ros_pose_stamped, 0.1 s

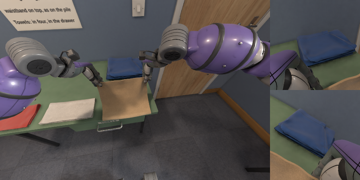R 505 -111 946, -8 13 -99, 100 0 -8, 0, tips 15 38 126, 19 51 126, 4 49 126, -12 47 122. L 504 103 955, -8 -41 -91, -100 0 8, 0, tips 15 -37 126, 21 -52 126, 5 -51 127, -13 -47 122. Base. Head -9 49. Camera 182 -12 1246, 65 -10 -75, -15 -99 0
right_pose: {position: {x: 0.5045, y: -0.1108, z: 0.9462}, orientation: {x: -0.705, y: -0.705, z: -0.020, w: 0.075}}
right_gripper: {position: 0.0000}
right_thumb: {thumb_x: 0.0146, thumb_y: 0.0380, thumb_z: 0.1259}
right_index: {index_x: 0.0191, index_y: 0.0510, index_z: 0.1257}
right_middle: {middle_x: 0.0042, middle_y: 0.0493, middle_z: 0.1259}
right_ring: {ring_x: -0.0124, ring_y: 0.0470, ring_z: 0.1219}
left_pose: {position: {x: 0.5038, y: 0.1031, z: 0.9549}, orientation: {x: 0.697, y: -0.684, z: 0.120, w: 0.177}}
left_gripper: {position: 0.0000}
left_thumb: {thumb_x: 0.0150, thumb_y: -0.0369, thumb_z: 0.1256}
left_index: {index_x: 0.0214, index_y: -0.0520, index_z: 0.1257}
left_middle: {middle_x: 0.0049, middle_y: -0.0505, middle_z: 0.1271}
left_ring: {ring_x: -0.0127, ring_y: -0.0465, ring_z: 0.1217}
base: {forward: 0.0000, left: 0.0000, turn_left: 0.000}
head: {pan: -0.152, tilt: 0.851}

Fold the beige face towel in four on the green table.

right_pose: {position: {x: 0.5234, y: -0.1111, z: 0.9354}, orientation: {x: -0.705, y: -0.705, z: -0.028, w: 0.072}}
right_thumb: {thumb_x: 0.0172, thumb_y: 0.0615, thumb_z: 0.1172}
right_index: {index_x: 0.0193, index_y: 0.0387, index_z: 0.1210}
right_middle: {middle_x: 0.0046, middle_y: 0.0434, middle_z: 0.1229}
right_ring: {ring_x: -0.0125, ring_y: 0.0469, ring_z: 0.1219}
left_pose: {position: {x: 0.5221, y: 0.1034, z: 0.9436}, orientation: {x: 0.696, y: -0.686, z: 0.125, w: 0.169}}
left_thumb: {thumb_x: 0.0168, thumb_y: -0.0603, thumb_z: 0.1168}
left_index: {index_x: 0.0202, index_y: -0.0413, index_z: 0.1214}
left_middle: {middle_x: 0.0048, middle_y: -0.0418, middle_z: 0.1225}
left_ring: {ring_x: -0.0126, ring_y: -0.0472, ring_z: 0.1217}
